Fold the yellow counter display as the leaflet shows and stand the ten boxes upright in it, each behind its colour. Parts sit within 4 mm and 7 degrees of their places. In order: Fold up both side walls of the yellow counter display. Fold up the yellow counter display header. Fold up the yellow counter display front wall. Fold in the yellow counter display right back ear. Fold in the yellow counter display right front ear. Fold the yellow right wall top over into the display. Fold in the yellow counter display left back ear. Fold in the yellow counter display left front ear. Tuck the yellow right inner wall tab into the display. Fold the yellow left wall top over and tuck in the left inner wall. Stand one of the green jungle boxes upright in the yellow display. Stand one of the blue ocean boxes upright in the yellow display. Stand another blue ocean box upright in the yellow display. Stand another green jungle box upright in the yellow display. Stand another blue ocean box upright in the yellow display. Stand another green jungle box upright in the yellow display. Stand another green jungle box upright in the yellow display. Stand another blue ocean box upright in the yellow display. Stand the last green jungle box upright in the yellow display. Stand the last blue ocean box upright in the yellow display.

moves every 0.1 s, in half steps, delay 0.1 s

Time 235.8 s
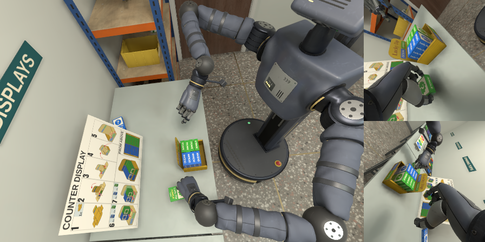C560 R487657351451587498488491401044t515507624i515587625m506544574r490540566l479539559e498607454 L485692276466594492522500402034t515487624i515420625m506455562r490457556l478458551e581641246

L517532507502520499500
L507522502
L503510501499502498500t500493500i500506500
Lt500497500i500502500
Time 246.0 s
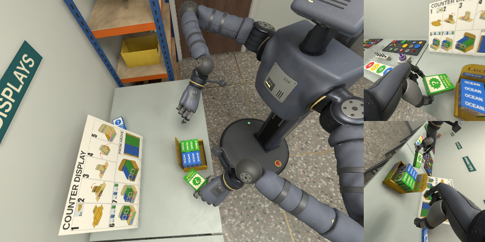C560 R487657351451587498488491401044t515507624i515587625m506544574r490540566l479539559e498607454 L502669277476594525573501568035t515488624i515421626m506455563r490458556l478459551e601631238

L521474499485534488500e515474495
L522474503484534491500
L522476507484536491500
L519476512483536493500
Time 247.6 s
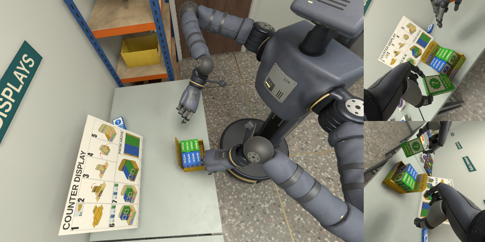C560 R487657351451587499488492401044t515507624i515587625m506544574r490540566l479539559e498607454 L513657293495598483596500471035t514488624i515421625m506455563r490457556l478458551e596622238

L502502535486534507500e488500502
L501502534486534507500e490498501
L501504534484536510500
L501504532485536512500
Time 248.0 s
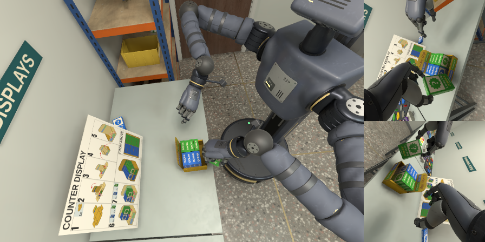C560 R487657351451587498488492401044t515507624i515587625m506544574r490540566l479539559e498607454 L513658300484595474585500448035t514488625i515421625m506455563r490457556l478458551e593621239

L501504532487534511500
L501504532488534513500
L501504532488534513500
L500504530490536514500
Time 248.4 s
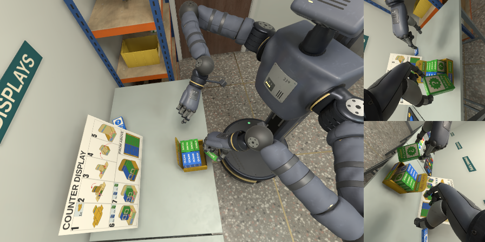C560 R487657351451587498488492401044t515507624i515587625m506544574r490540566l479539559e498607454 L513658307468590470569500427035t514488625i515421625m506455563r490457556l478458551e592622240

L500506530490536514500
L499506528491534516500
L497506529493534515500
L497508527493534515500
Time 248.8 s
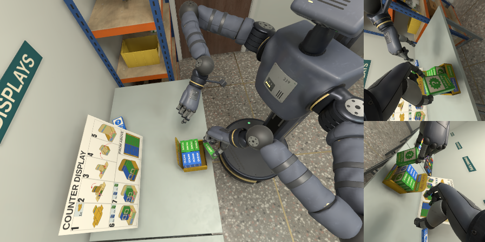C560 R487657351451587498488491401044t515507624i515587625m506544574r490540566l479539559e498607454 L512659312454584473550500414035t514488625i515421625m506455563r490457556l478458551e591624240

L494510525493534517500
L494510524496534518500
L491510522497534516500
L487512517498526513500e498502501
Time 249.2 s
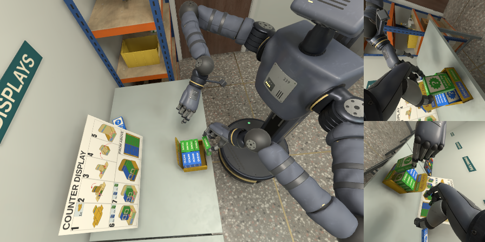C560 R487657351451587498488491401044t515507624i515587625m506544574r490540566l479539559e498607454 L510661319436575484524500403035t514488625i515421625m506455563r490457556l478458551e592627239

L483512512499518509500
L487508507
hold
Lt502491499
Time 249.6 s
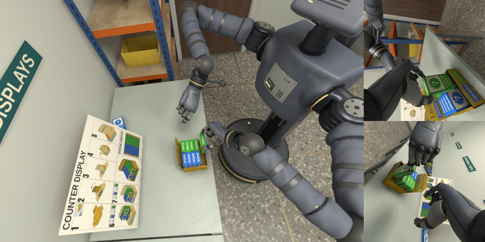C560 R487657351451587498488491401044t515507624i515587625m506544574r490540566l479539559e498607454 L507663322430571493510500400035t514488625i515421625m506455563r490457556l478458551e591627240

hold
hold
hold
L493502505500502500500
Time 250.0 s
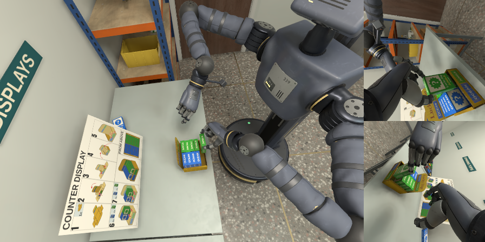C560 R487657351451587498488492401044t515507624i515587625m506544574r490540566l479539559e498607454 L507663322430571493510500401035t516488624i515421625m506455563r490457556l478458551e591627240

L487506507501502497500
L489520506
L494536502
L501550502
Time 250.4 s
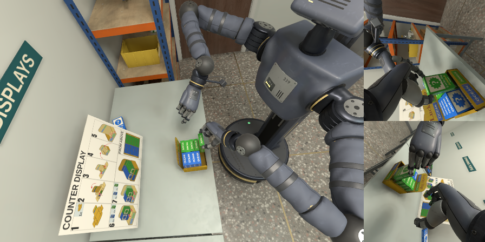C560 R487657351451587498488491401044t515507624i515587625m506544574r490540566l479539559e498607454 L505665323431572494509501400035t516488624i515421625m506455563r490457556l478458551e589628241

L501558504t499490499
L500552506
L500540506
L499524504
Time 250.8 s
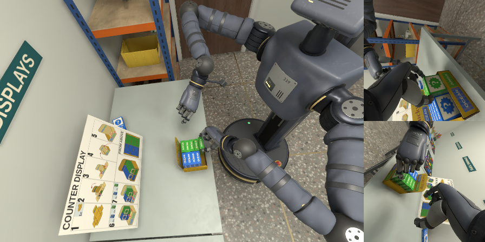C560 R487657351451587498488492401044t515507624i515587625m506544574r490540566l479539559e498607454 L505676324431572494509501400034t515488624i515421625m506455563r490457556l478458551e588634241

L501514502t501493499i501507499
Lt500498500i500502500
Lt501501500i500499500
L500500500t501502500i500497500
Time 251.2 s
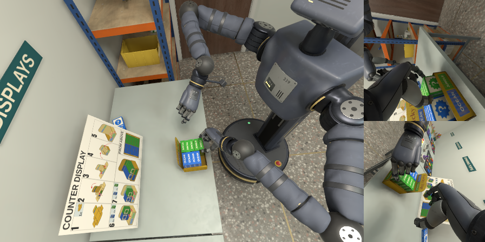C560 R487657351451587498488491401044t515507624i515587625m506544574r490540566l479539559e498607454 L505679325431572494509501400035t514488624i515421625m506455563r490457556l478458551e588636242

Lt501503500i500496500
Lt500504500i500496500
Lt500504500i500495500m500501505r500502504l501502502
Lt500502500m500502507r500501503l500501503
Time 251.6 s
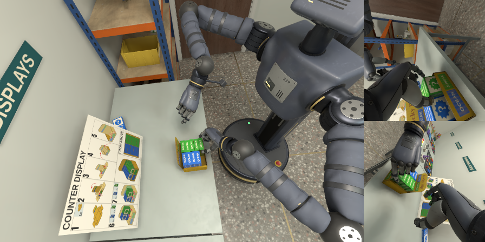C560 R487657351451587498488492401044t515507624i515587625m506544574r490540566l479539559e498607454 L505680325431572494509501400040t515492624i515417625m506455563r490457556l478458551e588636242

Lm500501509r500502507l501502506
Lm500500506r500501504
Lt500499500m500499504l500501502
Lm500500502r500500502l500500502
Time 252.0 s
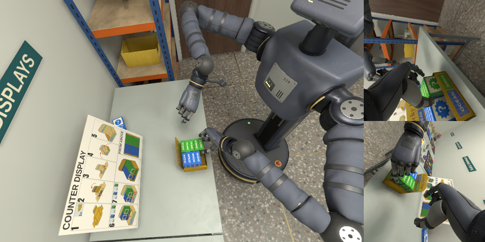C560 R487657351451587498488492401044t515507624i515587625m506544574r490540566l479539559e498607454 L505679325431572494509501400043t515494624i515413625m506457572r490459562l479460556e588636242

Lr500500502
Lm500500501
Lr500500502l501500502
L502498499
L509484501498500501500
L512464504496498501500r500501501
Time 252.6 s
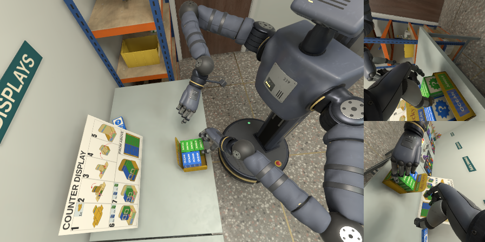C560 R487657351451587498488492401044t515507624i515587625m506544574r490540566l479539559e498607454 L505679325431572494509500400043t515493624i515413625m506456574r490459565l479461560e588636242

L498444505493494505500
L481432507491492505500
L476438511491494505500
L481454511495496504500
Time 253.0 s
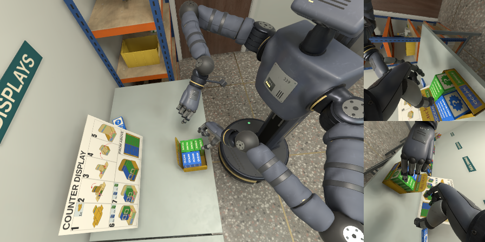C560 R487657351451587498488492401044t515507624i515587625m506544574r490540566l479539559e498607454 L504667326429569487513496401043t515493624i515413625m506456574r490460566l479461560e586632242

L489474506
hold
hold
hold
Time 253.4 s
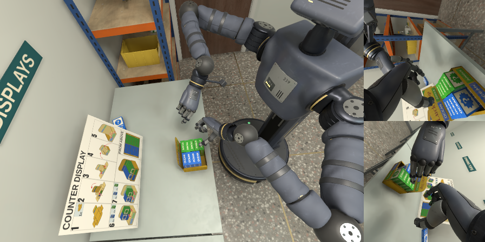C560 R487657351451587498488492401044t515507624i515587625m506544574r490540566l479539559e498607454 L502662327428568486515494401043t515493624i515413625m506456574r490460566l479461560e582629243

hold
B500500504
B500500511
B500500520
B500500529
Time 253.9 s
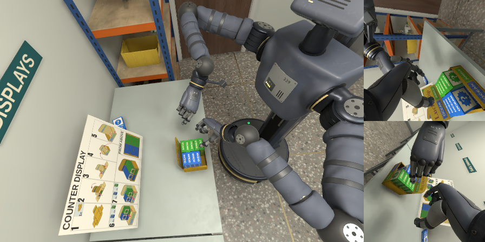C560 R487657349451587497490491401044t515507624i515587625m506544574r490540566l479539559e497607453 L503662325428568484516494402043t515493624i515413625m506456574r490460566l479461560e583629243

R501500497 L501500497 B500500536
B500500543
B500500550
L502500499 B500500557
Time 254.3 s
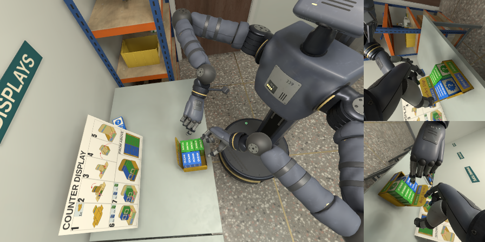C560 R492657335452587492501491400044t515507624i515587625m506544574r490540566l479539559e490607441 L510662313431568476527494404043t515493624i515413625m506456574r490460566l479461560e597629241

R501500497 B500500563
L502500499500498500500 B500500568
B500500572
B500500576
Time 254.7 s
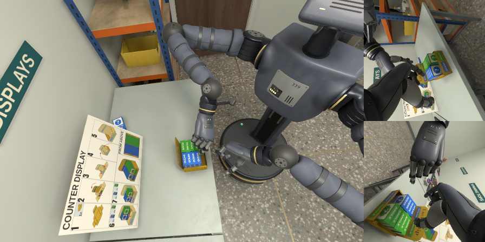C560 R502657313454587483520492402044t515507624i515587625m506544574r490540566l479539559e481607418 L524662295437568463546494411043t515493624i515413625m506456574r490460566l479461560e622630241

B500500580
L502500499 B500500583
R502498499 B500500584
B500500585
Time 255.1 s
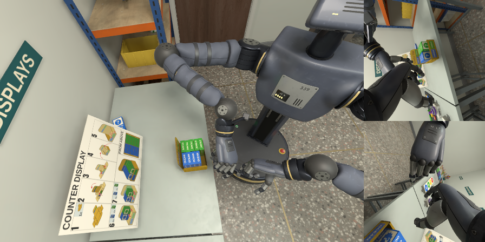C560 R520657289459587473543492410044t515507624i515587625m506544574r490540566l479539559e475607387 L546662276447568449566494425043t515493624i515413625m506456574r490460566l479461560e654630248

B500500585
B500500584
B500500582
B500500580
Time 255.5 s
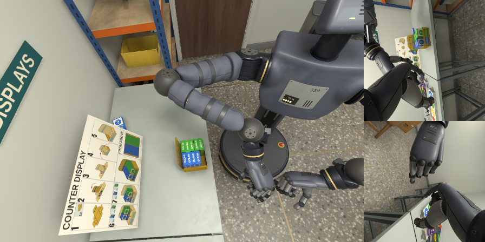C560 R545657269467587463564492423044t515507624i515587625m506544574r490540566l479539559e477607352 L573663264462568438582495443043t515493624i515413625m506456574r490460566l479461560e685630263

B500500578
B500500574
B500500569
B500500563
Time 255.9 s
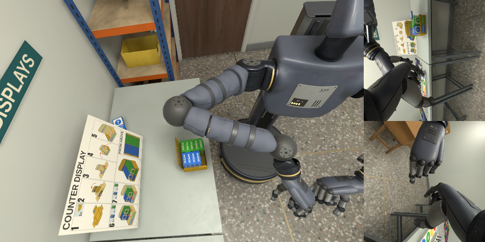C560 R572657257477587457579492440044t515507624i515587625m506544574r490540566l479539559e486607322 L600663258477568431593495463043t515493624i515413625m506456574r490460566l479461560e710630283

R498500501 L498498501 B500500557
B500500550
R498500501 B500500544
B500500537
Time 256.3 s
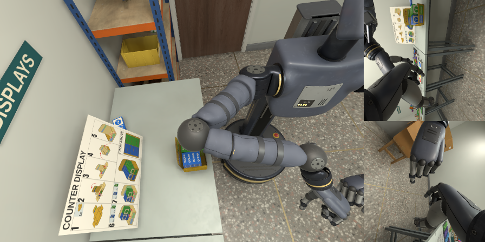C560 R590657253483587454587492452044t515507624i515587625m506544574r490540566l479539559e498607302 L618662258487568428597495478043t515493624i515413625m506456574r490460566l479461560e724630301

R498500501 L498500501 B500500529
B500500520
L497500499 B500500512
R496500501 L497500499499502498500 B499500504
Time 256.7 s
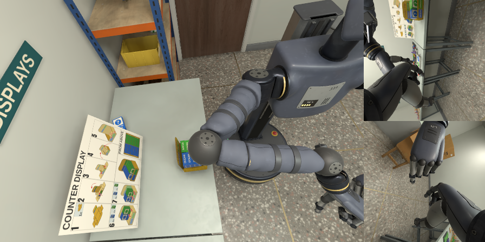C560 R601657252488587453592492461044t515507624i515587625m506544574r490540566l479539559e505607292 L629662259494568427599495487043t515493624i515413625m506456574r490460566l479461560e731630312

B492500492
L498500501500500500500 B479501477
R498496505 B465501461
R495494510 L493494511 B453502449
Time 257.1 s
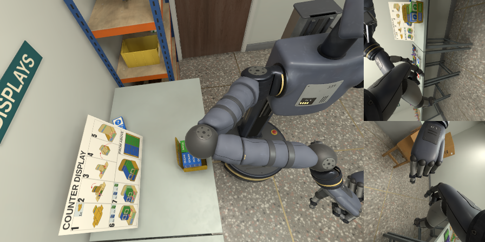C560 R596658257486587454590492457044t515507624i515587625m506544574r490540566l479539559e503607298 L624663263491568428598494482043t515493624i515413625m506456574r490460566l479461560e729629313

B444503440
R499498504500502500500 B439504434
B438504434
B441504437
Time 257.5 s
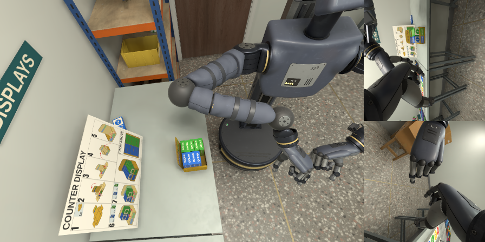C560 R573657287477587457580492441044t515507624i515587625m506544574r490540566l479539559e490607340 L602662288478568430593494465043t515493624i515413625m506456574r490460566l479461560e715630316

B446503444
R501500497 B455502454
B466501466
R502502493500500500500 B480501479
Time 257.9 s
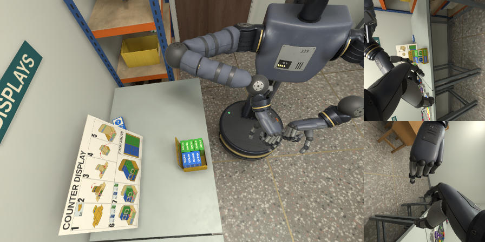C560 R559657316471587461570491429044t515507624i515587625m506544574r490540566l479539559e485607385 L588662313467568434587494451043t515493624i515413625m506456574r490460566l479461560e703630322

L502502493
R502504493
hold
hold
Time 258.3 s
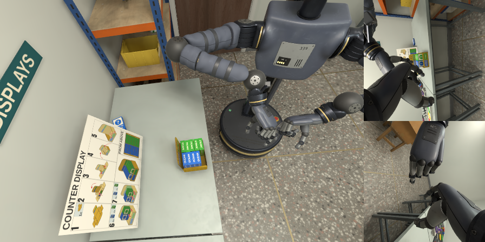C560 R558657319470587461568491427044t515507624i515587625m506544574r490540566l479539559e485607394 L586662315466568435586494449043t515493624i515413625m506456574r490460566l479461560e701629324

L501498504
hold
hold
hold
